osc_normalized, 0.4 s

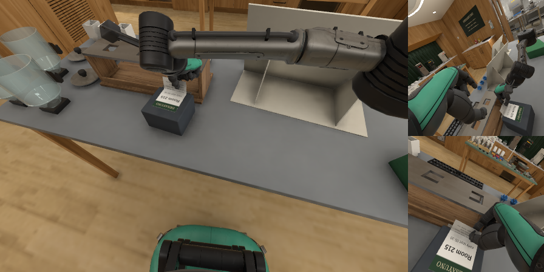R 558 130 105, 15 18 -97, 96 -25 10, 0, tips 15 39 124, 17 50 125, 6 43 73, -9 40 65, -21 39 58. L 502 301 365, 8 -48 -87, -45 76 -46, 31, tips 15 -15 124, 15 -78 125, 6 -44 74, -10 -40 66, -22 -39 60. Base. Head 6 42. Camera 195 9 400, 53 8 -84, 10 -99 -3

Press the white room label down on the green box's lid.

[0.000, 0.000, 0.000, 0.000, 0.000, 0.000, 1.00, 0.001, 0.027, -0.010, 0.001, -0.019, -0.014, 0.000, 0.000, -0.015, 0.000, 0.000, -0.015, 0.005, 0.007, -0.009, 0.000, 0.000, 0.000, 0.000, 0.000, 0.000, 0.36, 0.000, 0.000, 0.000, 0.000, 0.000, 0.000, 0.000, 0.000, 0.000, 0.000, 0.000, 0.000, 0.000, 0.000, 0.000, 0.000, 0.000, 0.000, 0.000, 0.000]
